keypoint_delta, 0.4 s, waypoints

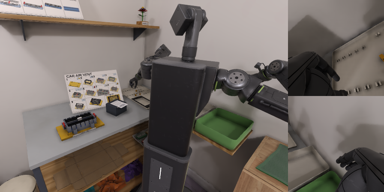R 579 271 801, -50 85 16, 33 2 94, 81, tips 13 -10 103, 18 89 104, 3 90 105, -11 90 102, -24 88 86. L -85 488 1334, -4 100 1, 87 4 -50, 10, tips 12 -23 105, 12 -55 105, 5 -37 63, -8 -34 55, -18 -33 50. Base. Camera 578, 1 40 92, 100 -4 0

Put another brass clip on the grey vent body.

R499500500501500500501500500t500500500i500500500r500500500 L516540587497502505494499517t500500500i500500500m500500500l500500500 B500500500
